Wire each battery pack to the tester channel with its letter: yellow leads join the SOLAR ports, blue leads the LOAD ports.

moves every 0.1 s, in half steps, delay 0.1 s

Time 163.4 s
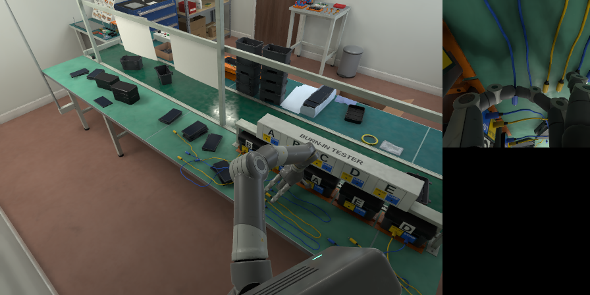C542 R570770473481597516420494440000t500486658i530604672m500508661r470602673e516662403

R500480500501500498500i500497501r500498501
R500492500
hold
hold
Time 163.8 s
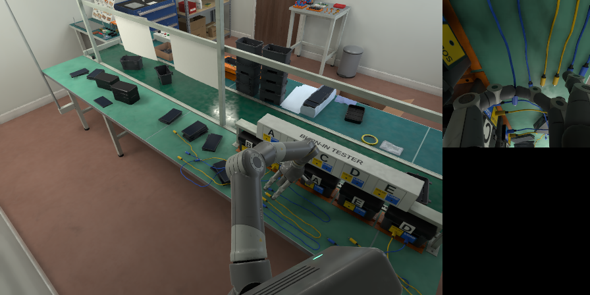C542 R570764473483597517420496440000t500486658i530599674m500508661r470598674e513659401

hold
R503478497
R508454492500504500500
R526440472500518500500
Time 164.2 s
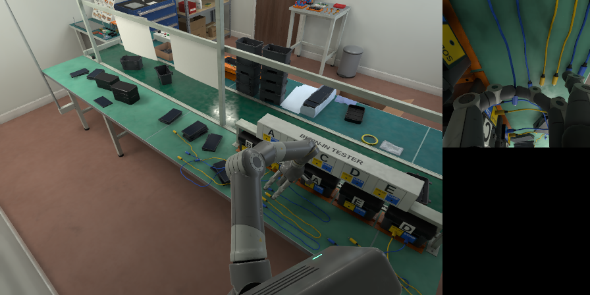C542 R570762473483597517420496440000t500486658i530599674m500508661r470598675e513657401

R544438450498530501500
R562450430497540503500i500499501m500493496
R573466418495546503500t500505497i500498501m500492495r500498501
R577480413495548503500t500506497i500497501m500491495
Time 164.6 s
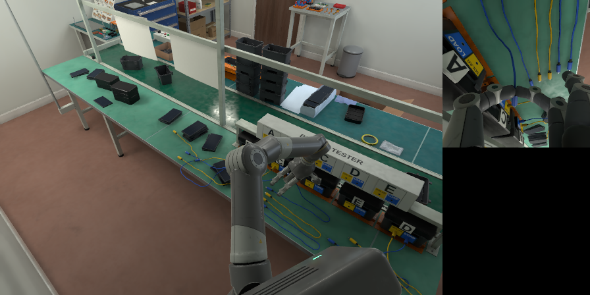C542 R580750462486597520409495458000t500486658i530599674m500507661r470598675e514647396

R577488413497550503500i500497501m500490494r500497501
R579494413497550503500t500507496m500489493
R579500411497550505500t500508496m500488493
R577508413497550505500
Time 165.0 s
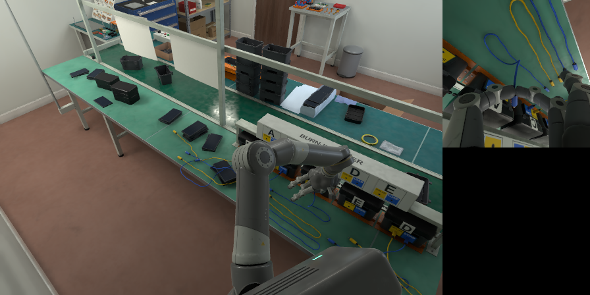C542 R597747443491597522400492496000t500486658i530595676m500507660r470595676e519642393

R576514415497548503500e537510502
R574528416497546503500
R571544420499546504500
R569558425499544502500m500487492
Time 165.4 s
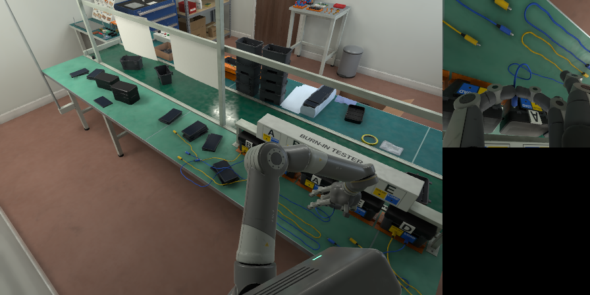C542 R615750424496597523406488533000t500487658i530595676m500508661r470595676e529643392

R564566438499538502500
R559562474499526502500
R555550504500516500500
R535532516
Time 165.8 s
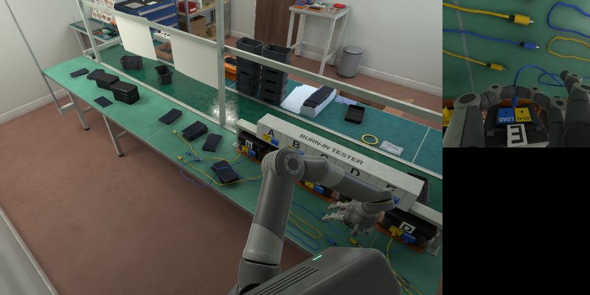C542 R629764412500597523420486558000t500487658i530595676m500508661r470595676e542651394

R516512517
R506502510t500507496i500499501m500489493r500500501
Rt500504498m500492496r500499501
Rm500493497r500500501
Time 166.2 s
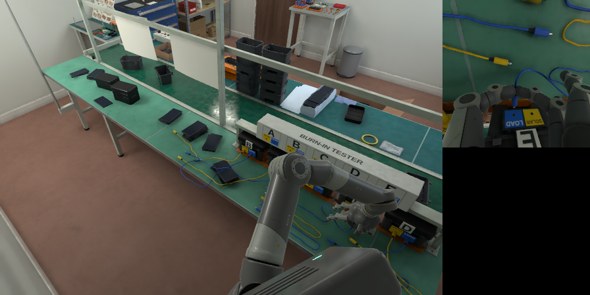C542 R635768414500597523422486561000t500487658i530595676m500508661r470595676e546656394

Ri500501499r500501499
Ri500502499m500493496r500502499
Rr500502499
hold
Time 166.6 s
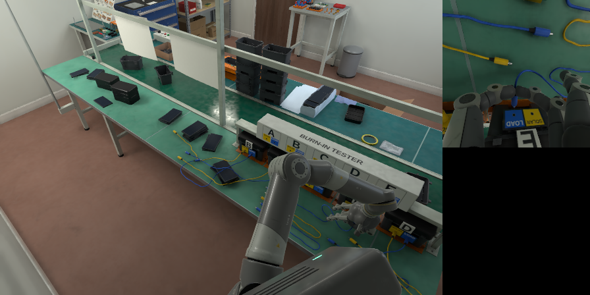C542 R635768414501597523422486561000t500486659i530595676m500507661r470595676e546656394

hold
hold
R510496511497500503500
R517492521493500504500
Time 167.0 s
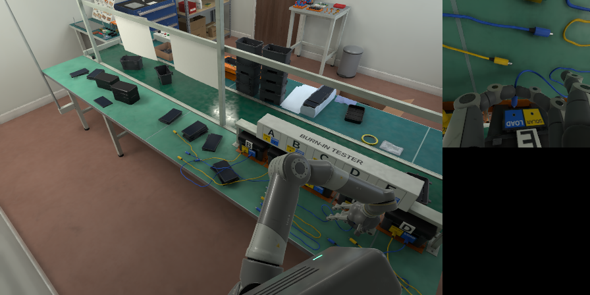C542 R635768414501597523422486561000t500486659i530597675m500507661r470597675e546656394

R519492524492498506500
R515494523495498505500i500501499r500501499
R512500516
R507506514
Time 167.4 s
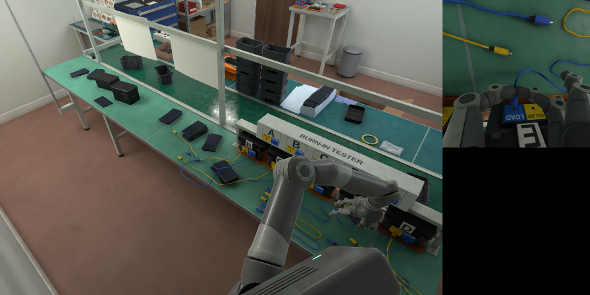C542 R639767419497598518422486561000t500486659i530597675m500507661r470597675e551660394

R507510514500500500500
R509510513
R508506510
R506498510i500502499r500502500
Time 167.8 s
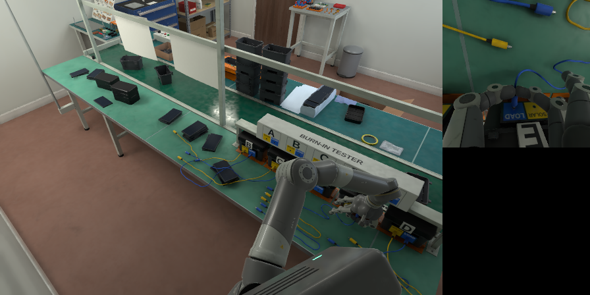C542 R640769422496598518422486561000t500486659i530598675m500507661r470598674e553662394

R504490509i500504498r500504498
R502488509i500505498r500504498
R507488514t500505497m500492495
R509492519m500491495
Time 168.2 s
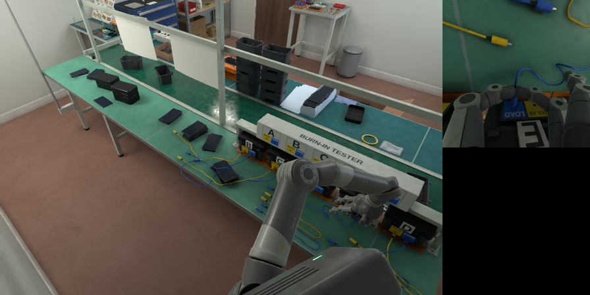C542 R641768423496598518422486561000t500486659i530601673m500507661r470601673e553662394

R511494520t500507496m500490494
R513494520
R510496515t500508495i500499501m500489493r500499500
Ri500497501m500488493r500498501
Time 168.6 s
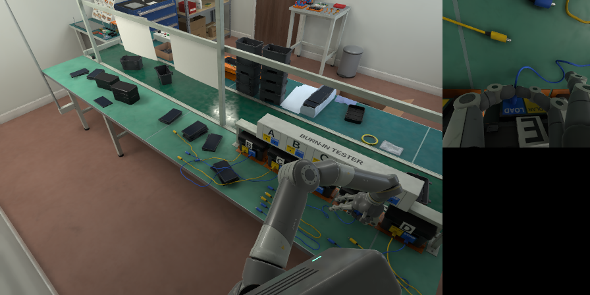C542 R642767424496598517422486561000t500486659i530603672m500508661r470602672e555663394

Ri500496502r500497502
Rt500509494i500496502m500487492r500496502
Ri500496502r500495502
hold
R509496515
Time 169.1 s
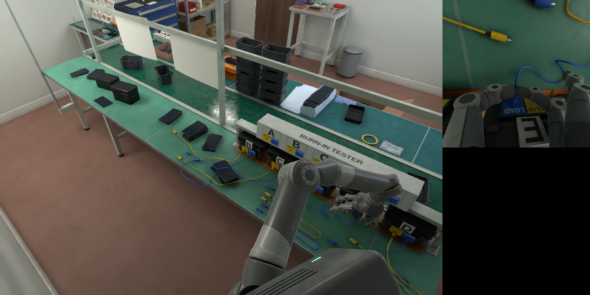C542 R642767424496598517422486561000t500486659i530597675m500508661r470597675e555663394

R502496507i500498501r500499501
R498498499502500499500
R496498499t500505496i500506497m500493495r500507497
Rt500499498i500518489m500503498r500517491
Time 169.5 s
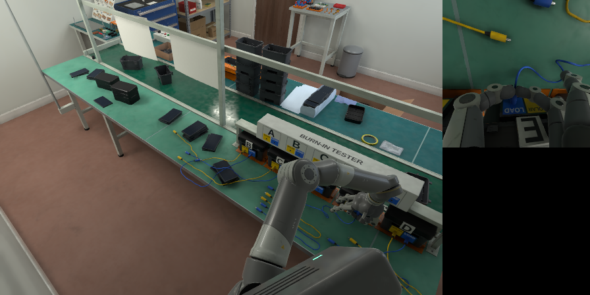C542 R641767424496598518422486561000t500486659i530596676m500508661r470596676e554663394

Rt500494499i500521487m500510499r500517490
Rt500493499i500519487m500511500r500516489
Ri500514490r500513490
R501500498t500497500r500511491
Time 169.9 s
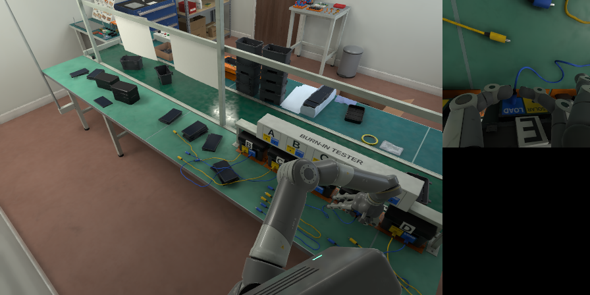C542 R641767424496598518422486561013t500481658i530619662m500517660r470616664e554662394

Rt500499500m500501500
R500500500
hold
hold
hold
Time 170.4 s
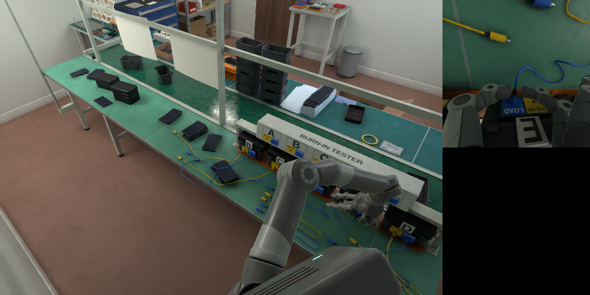C542 R641767424496598518422486561017t500479658i530625657m500519660r470624657e554662394

R487494486t500501500
R475486471
R460470454500498500500
R453460444500492500500
